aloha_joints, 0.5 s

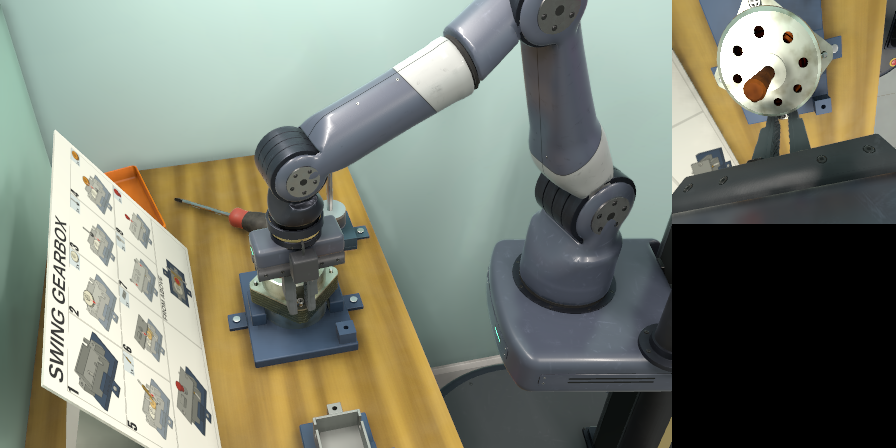R joints -24 29 81 0 70 97, 476 184 84, -1 -1 -100, -96 -29 1, 14. Torso joints 419. Base. Camera 417 885 791, 1 -77 -63, -100 0 -1
[-0.418, 0.512, 1.420, -0.005, 1.218, 1.691, 0.12, 0.419, 0.000, 0.000, 0.000]

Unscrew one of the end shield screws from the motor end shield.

[-0.417, 0.512, 1.419, -0.007, 1.216, 1.950, 0.06, 0.419, 0.000, 0.000, 0.000]
